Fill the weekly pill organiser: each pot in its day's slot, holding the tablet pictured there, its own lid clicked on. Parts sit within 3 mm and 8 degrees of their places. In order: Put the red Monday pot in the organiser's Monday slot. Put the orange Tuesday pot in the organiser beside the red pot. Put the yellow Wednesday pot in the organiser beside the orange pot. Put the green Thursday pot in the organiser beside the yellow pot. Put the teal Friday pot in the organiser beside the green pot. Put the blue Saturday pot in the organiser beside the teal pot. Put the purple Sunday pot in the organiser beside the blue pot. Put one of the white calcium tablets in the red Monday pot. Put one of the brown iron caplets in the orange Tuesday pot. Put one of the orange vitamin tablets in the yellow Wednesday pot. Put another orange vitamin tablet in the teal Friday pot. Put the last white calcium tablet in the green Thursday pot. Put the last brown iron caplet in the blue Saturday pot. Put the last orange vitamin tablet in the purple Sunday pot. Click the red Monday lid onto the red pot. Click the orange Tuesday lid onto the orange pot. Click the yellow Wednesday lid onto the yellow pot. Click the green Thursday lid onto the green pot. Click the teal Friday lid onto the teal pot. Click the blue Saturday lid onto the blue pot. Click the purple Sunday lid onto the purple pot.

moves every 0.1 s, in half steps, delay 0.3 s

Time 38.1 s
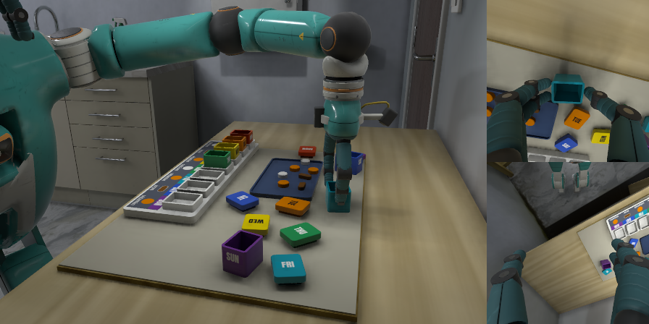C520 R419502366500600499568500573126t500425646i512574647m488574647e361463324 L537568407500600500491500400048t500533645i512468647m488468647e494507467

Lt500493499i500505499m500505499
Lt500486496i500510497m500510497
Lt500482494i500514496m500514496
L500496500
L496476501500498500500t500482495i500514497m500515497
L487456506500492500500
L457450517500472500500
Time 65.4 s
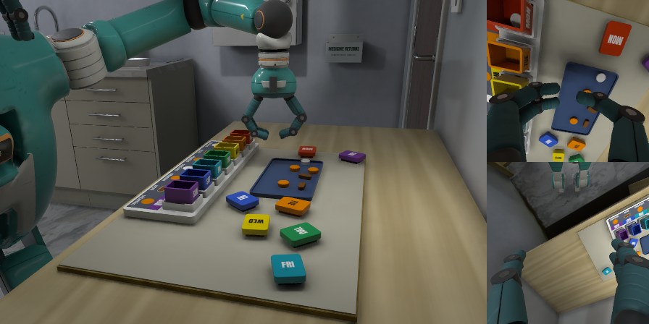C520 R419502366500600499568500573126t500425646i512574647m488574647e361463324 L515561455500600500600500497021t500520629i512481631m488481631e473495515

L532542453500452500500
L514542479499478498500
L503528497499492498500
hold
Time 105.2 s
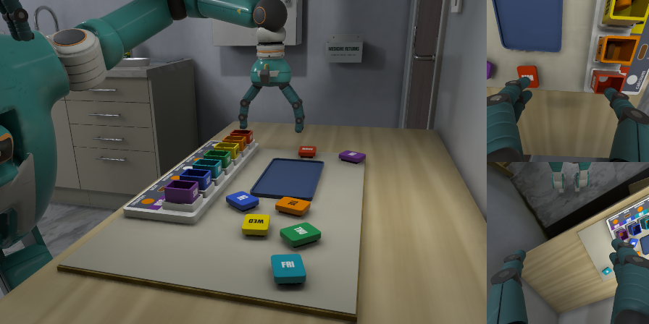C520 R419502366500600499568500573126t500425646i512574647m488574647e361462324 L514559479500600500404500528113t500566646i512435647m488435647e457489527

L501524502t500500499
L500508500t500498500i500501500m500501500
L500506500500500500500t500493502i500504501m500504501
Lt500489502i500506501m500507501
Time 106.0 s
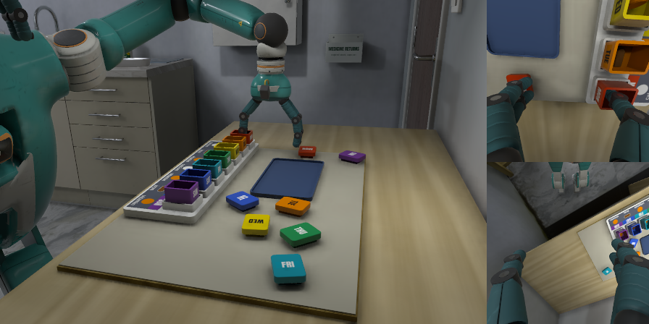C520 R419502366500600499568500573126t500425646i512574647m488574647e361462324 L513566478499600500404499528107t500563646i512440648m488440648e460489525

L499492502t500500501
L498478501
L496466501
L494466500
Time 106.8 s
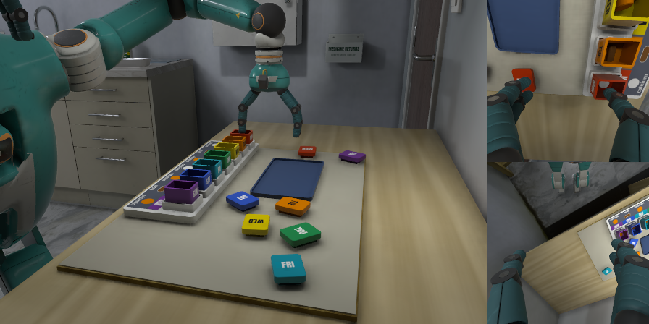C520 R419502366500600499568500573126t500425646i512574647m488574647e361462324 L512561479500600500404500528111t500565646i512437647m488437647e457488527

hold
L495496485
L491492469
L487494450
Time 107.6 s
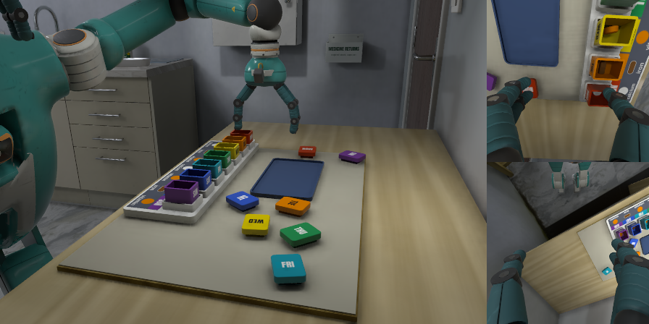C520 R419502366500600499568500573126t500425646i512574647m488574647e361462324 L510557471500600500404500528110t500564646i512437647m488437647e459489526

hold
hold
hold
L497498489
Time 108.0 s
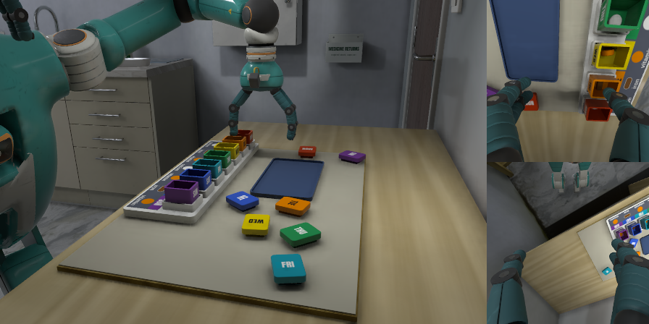C520 R419502366500600499568500573126t500425646i512574647m488574647e361463324 L508559465500600500404500528110t500564646i512437647m488437647e463490523

L492498473
L487498458
L485500450
L484502453
L489502464
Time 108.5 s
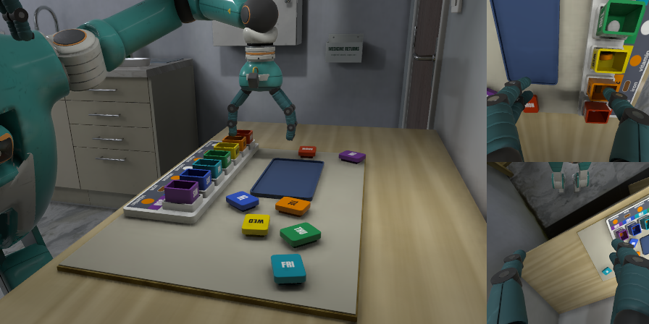C520 R419502367500600499568500573126t500425646i512574647m488574647e361463324 L507558462500600500404500528110t500564646i512437647m488437647e464491522

L494508479
L498514492
L500522500
L500524500
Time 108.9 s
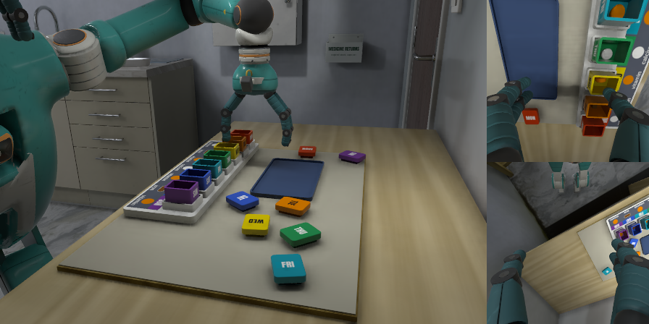C520 R419502366500600499568500573126t500425646i512574647m488574647e361463324 L504559453500600500404500528110t500564646i512437647m488437647e469492518

L500518500
L500508500
L499504504
L500502508
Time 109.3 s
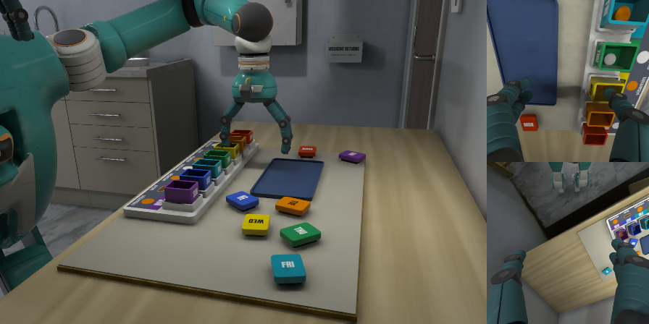C520 R419502366500600499568500573126t500425646i512574647m488574647e361463324 L504563452500600500404500528110t500564646i512437647m488437647e470493517

L502502512
L502502512
hold
hold
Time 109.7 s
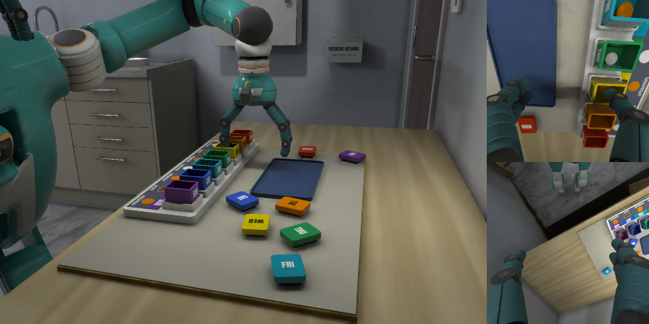C520 R419502366500600499568500573126t500425646i512574647m488574647e361463324 L504564452500600500404500528111t500565645i512437647m488437647e470493517

L500496500
L500492500t500499500
L499488498
L499486496
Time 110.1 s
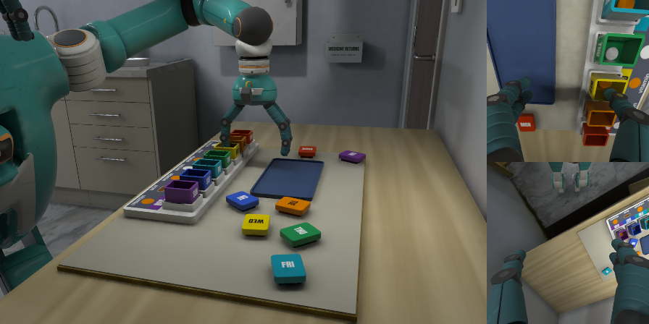C520 R419502366500600499568500573126t500425646i512574647m488574647e361463324 L504564454500600500404500528111t500565646i512437647m488437647e469492518

L501478496
L499472498
L488478514
L476488530
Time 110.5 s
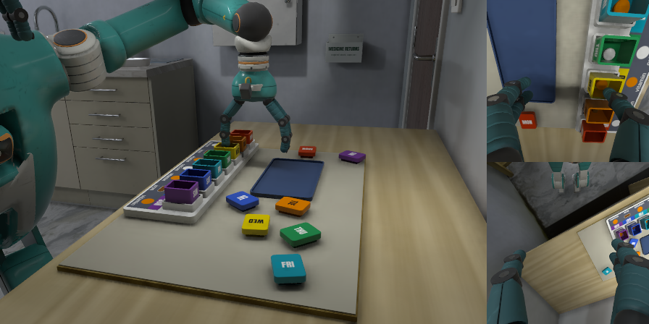C520 R419502366500600499568500573126t500425646i512574647m488574647e361463324 L504561454500600500404500528110t500564646i512437647m488437647e469492518

L472498540e463492530
L477506534
L487506521
hold
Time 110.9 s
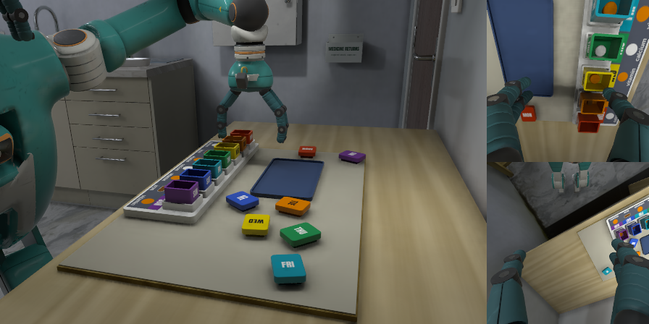C520 R419502366500600499568500573126t500425646i512574647m488574647e361463324 L501557456500600500404500528110t500564646i512437647m488437647e465490521

hold
hold
L512500484
L524500470
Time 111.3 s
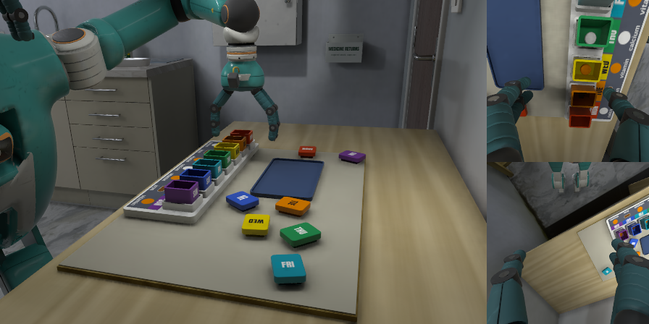C520 R419502366500600499568500573126t500425646i512574647m488574647e361462324 L498558461500600500404500528110t500564646i512437647m488437647e460490525

L532504461
L530508462
L520518475
L508528491
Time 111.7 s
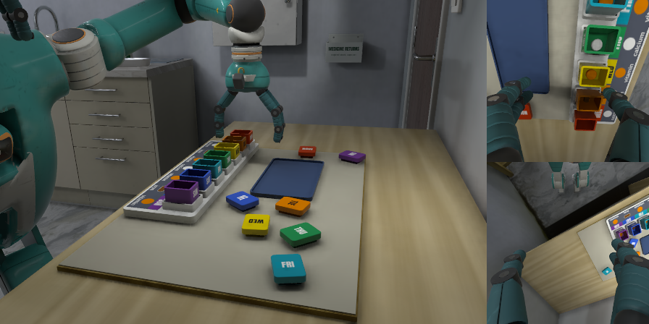C520 R419502366500600499568500573126t500425646i512574647m488574647e361462324 L501558457500600500404500528110t500564646i512437647m488437647e464491522

L502536499
L500538500
L499524498
L499508498
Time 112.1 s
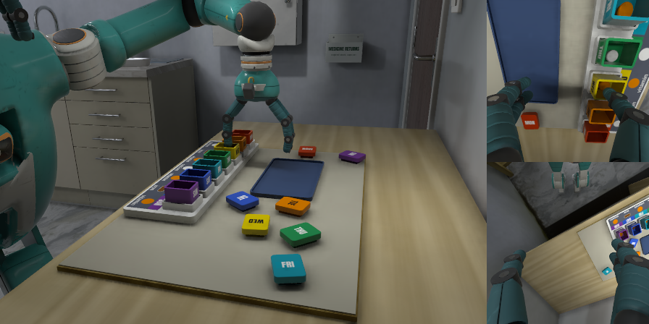C520 R419502366500600499568500573126t500425646i512574647m488574647e361462324 L505563453500600500404500528110t500564646i512437647m488437647e470493518

L501504496
L502502493
L503498495
L501492498
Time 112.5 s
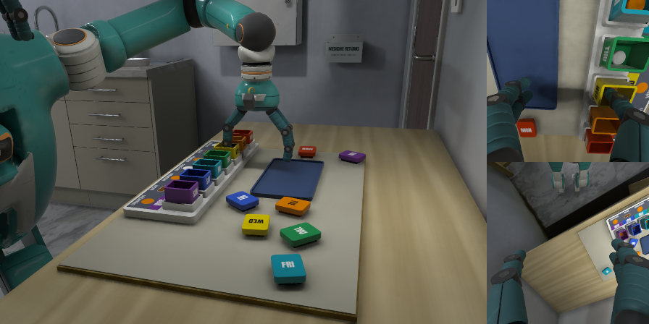C520 R419502366500600499568500573126t500425646i512574647m488574647e361462324 L505566452500600500404500528111t500565645i512437647m488437647e471493517

L500478500
L497466503
L494460506
L489464512
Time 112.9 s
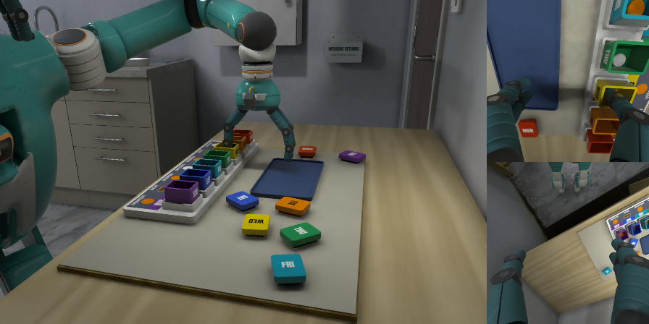C520 R419502366500600499568500573126t500425646i512574647m488574647e361462324 L505565451500600500404500528110t500564645i512437647m488437647e471494516

L482476524
L477490534
L474500537
L477506534
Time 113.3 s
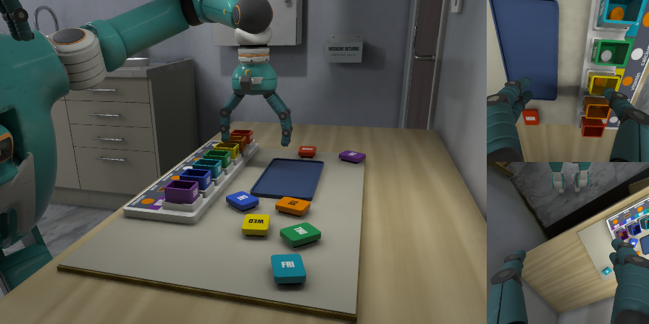C520 R419502366500600499568500573126t500425646i512574647m488574647e361462324 L504558453500600500404500528110t500564645i512437647m488437647e469492518

L486506521
L496502507
hold
hold
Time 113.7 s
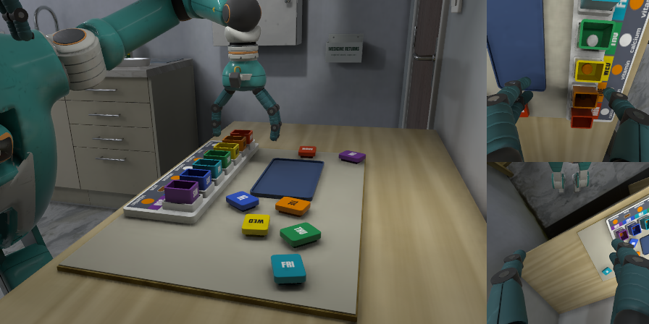C520 R419502366500600499568500573126t500425646i512574647m488574647e361462324 L499558461500600500404500528110t500564645i512437647m488437647e461489524

L502498479
L505498455
L509502433
L511504419
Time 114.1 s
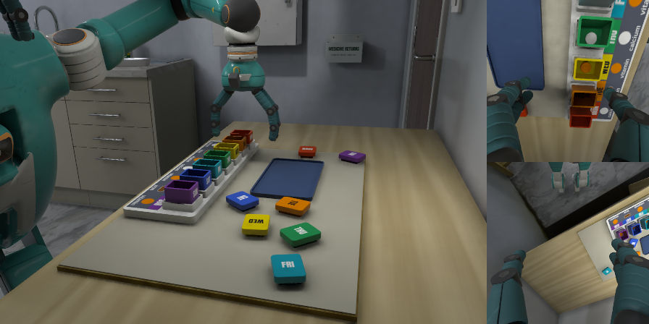C520 R419502366500600499568500573126t500425646i512574647m488574647e361462324 L498558461500600500404500528110t500564645i512437647m488437647e460489524

L510504424
L507506439
L504516465
L502528487
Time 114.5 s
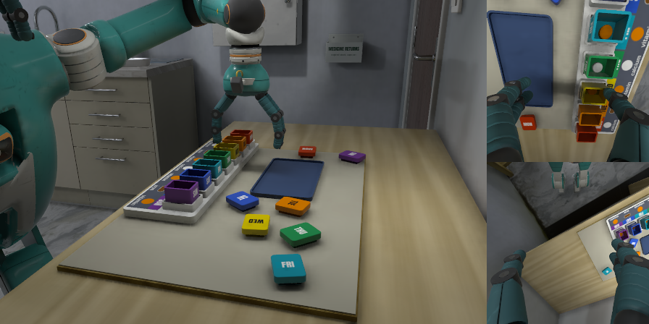C520 R419502366500600499568500573126t500425646i512574647m488574647e361462324 L500558446500600500404500528110t500564645i512437647m488437647e471493516

L499538498
L498538501
L500524500
L501508498
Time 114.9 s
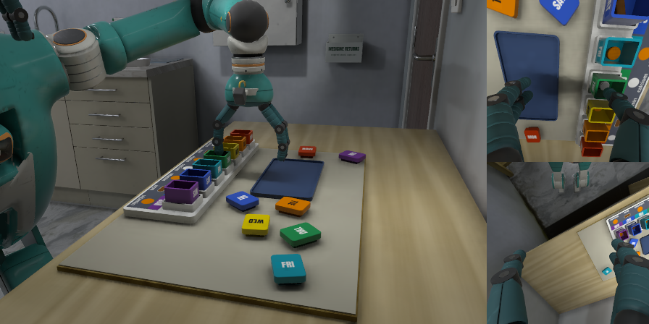C520 R419502366500600499568500573126t500425646i512574647m488574647e361462324 L501563440500600500404500528110t500564645i512437647m488437647e477496510

L502502493
L504502493
L503498495
L499490498
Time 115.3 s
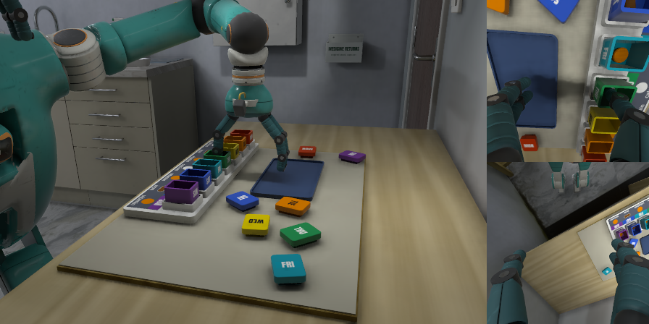C520 R419502366500600499568500573126t500425646i512574647m488574647e361462324 L501566439500600500404500528111t500565645i512437647m488437647e478497509

L498478501
L497466503
L495466506
L495472506
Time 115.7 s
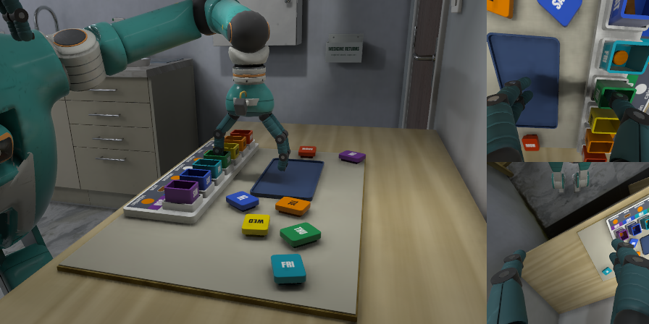C520 R419502366500600499568500573126t500425646i512574647m488574647e361462324 L501565438500600500404500528110t500564645i512437647m488437647e479498508

L497484505
hold
hold
hold
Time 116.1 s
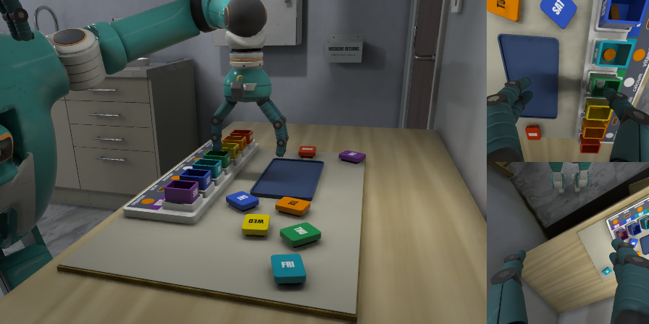C520 R419502366500600499568500573126t500425646i512574647m488574647e361462324 L500559439500600500404500528110t500564645i512437647m488437647e477496510

L497498484
L493498471
L487498458
L485500452e526508461
L486502454
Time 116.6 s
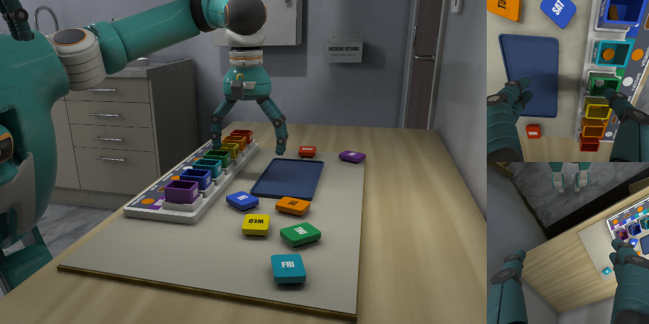C520 R419502367500600499568500573126t500425646i512574647m488574647e361462324 L500558438500600500404500528110t500564645i512437647m488437647e478496509

L489504464
L494516479
L498528492
L499538498
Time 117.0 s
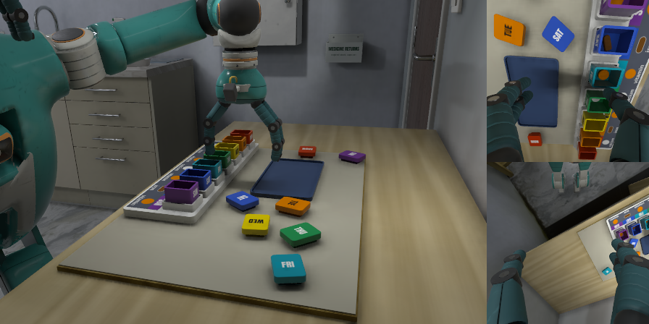C520 R419502366500600499568500573126t500425646i512574647m488574647e361462324 L497558429500600500404500528110t500564645i512437647m488437647e483498502

L500538500
L500524500
L502508499
L505502496
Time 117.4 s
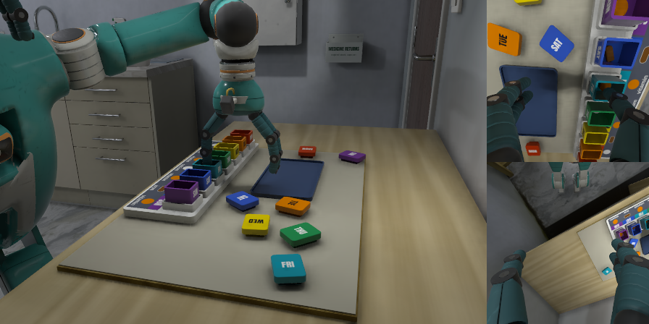C520 R419502366500600499568500573126t500425646i512574647m488574647e361462324 L496564426500600500404500528110t500564645i512437647m488437647e485500499

L507502496
L505498496
L502490499
L498476501
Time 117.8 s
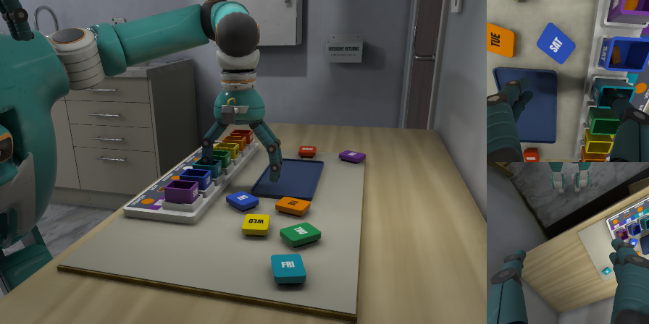C520 R419502366500600499568500573126t500425646i512574647m488574647e361462324 L497566426500600500404500528110t500564645i512437647m488437647e485501499

L496466501
L497466503
L497472505502500499500
L497484503
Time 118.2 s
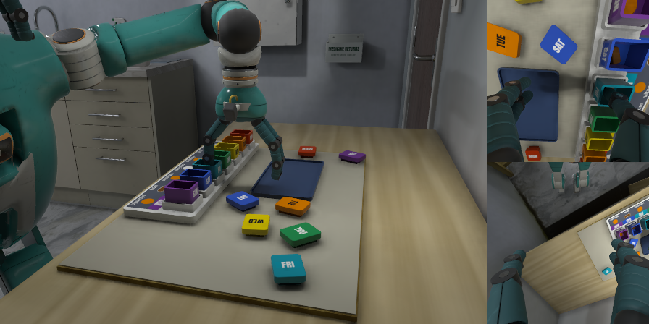C520 R419502366500600499568500573126t500425646i512574647m488574647e361462324 L497564425500600500404500528110t500564645i512437647m488437647e485501499

hold
hold
hold
L499498490500494500500
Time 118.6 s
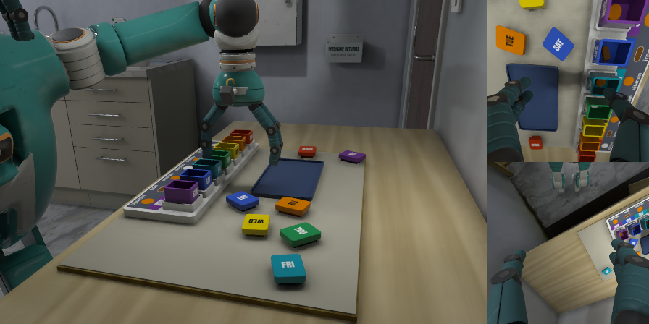C520 R419502366500600499568500573126t500425646i512574647m488574647e361462324 L497558426500600500404500528110t500564645i512437647m488437647e485499499

L497498478500488500500
L496500466500482500500
L494502460500478500500
L493500462500480500500
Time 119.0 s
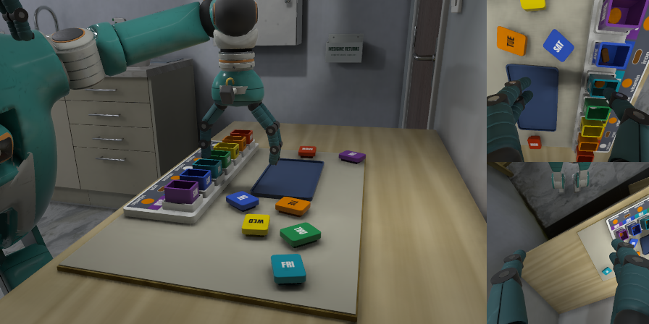C520 R419502367500600499568500573126t500425646i512574647m488574647e361462324 L496558425500600500403500525110t500564645i512437647m488437647e485500498

L493502471500484500500
L497514482500490500500
L500530494
L500538500
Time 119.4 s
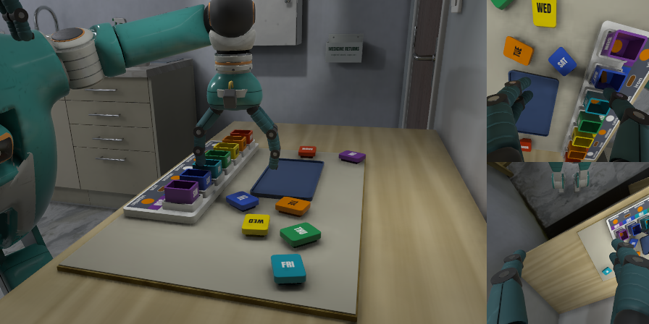C520 R419502366500600499568500573126t500425646i512574647m488574647e361462324 L495558417500600500401500511110t500564645i512437647m488437647e488502491

L498538501e501506502
L498524499500504500500
L497508497498508501500
L493502492498516501500
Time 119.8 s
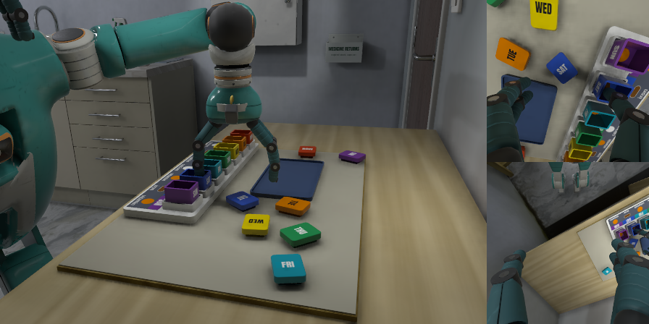C520 R419502366500600499568500573126t500425646i512574647m488574647e361462324 L495565415500600500400500508110t500564645i512437647m488437647e489504489

L490502486500524500500
L494502481501532498500
L501500477499536498500
L499500477500536500500
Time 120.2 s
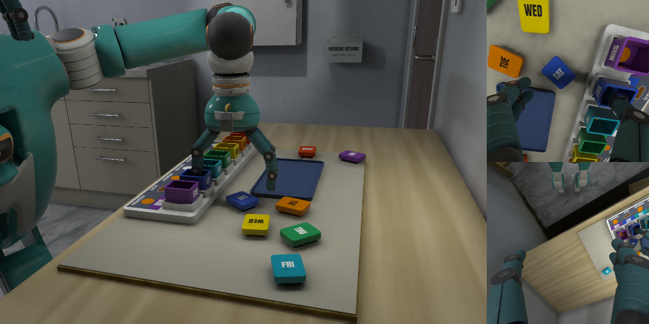C520 R419502367500600499568500573126t500425646i512574647m488574647e361462324 L494567414499600500401500516110t500564645i512437647m488437647e490504489

L494500481500534500500
L494496487499522498500
L499490496
L498478501
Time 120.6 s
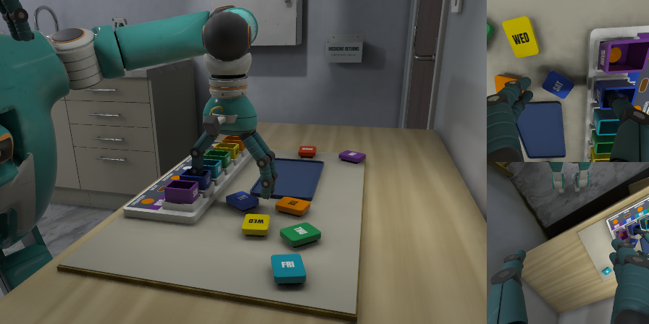C520 R419502366500600499568500573126t500425646i512574647m488574647e361462324 L493567409499600500409499541110t500564645i512437647m488437647e491506484

L497466503
L494462506
L490464514500498500500e493478511
L484476530500488500500
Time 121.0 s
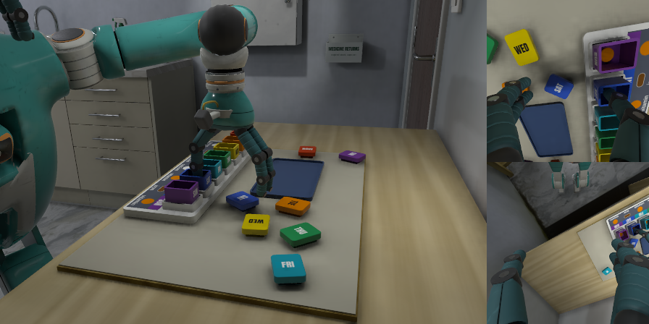C520 R419502366500600499568500573126t500425646i512574647m488574647e361462324 L492563409500600500412500547110t500564645i512437647m488437647e491505483

L480490546500478500500
L480502552501474502500
L483506547501474502500
L490504528500484500500
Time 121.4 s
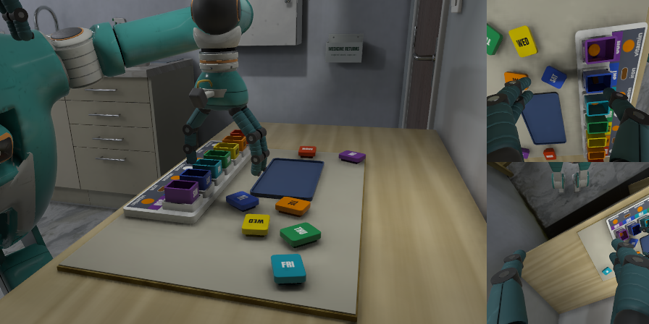C520 R419502366500600499568500573126t500425646i512574647m488574647e361462324 L490557413501600500409501542110t500564645i512437647m488437647e490501486

L495502510
hold
hold
L515500487501494502500
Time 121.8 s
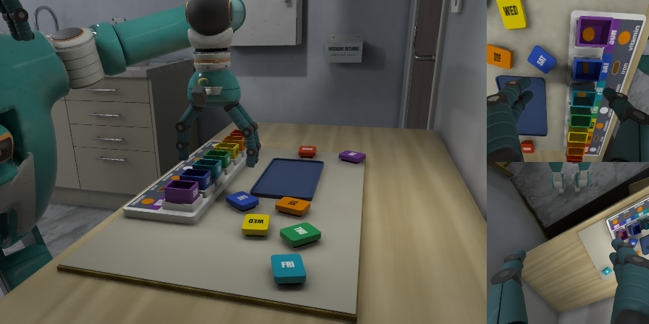C520 R419502367500600499568500573126t500425646i512574647m488574647e361462324 L487558421501600500404501528110t500564645i512437647m488437647e486499495

L529500472501486502500
L536504466500482500500
L534508469499484498500
L521518481500490500500
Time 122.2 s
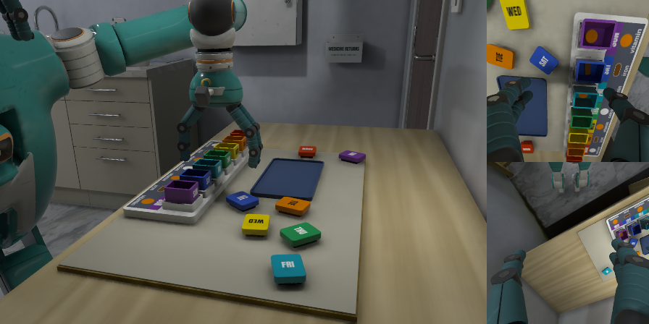C520 R419502367500600499568500573126t500425646i512574647m488574647e361462324 L488558419500600500403500525110t500564645i512437647m488437647e487500495

L508528491500496500500
L501536498
L500538500
L498526499500502500500
